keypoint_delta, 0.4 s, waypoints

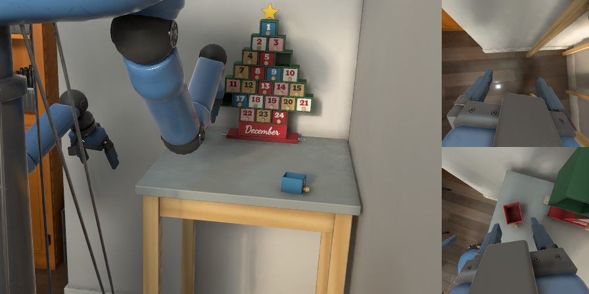R -45 425 1654, -15 88 45, 95 0 32, 65. L -336 546 1578, 19 87 46, 92 0 -38, 94. Base. Camera 1259, 1 30 95, 100 -4 0

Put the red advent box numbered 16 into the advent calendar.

R499547507497501494494501502 L500500500 B500500500
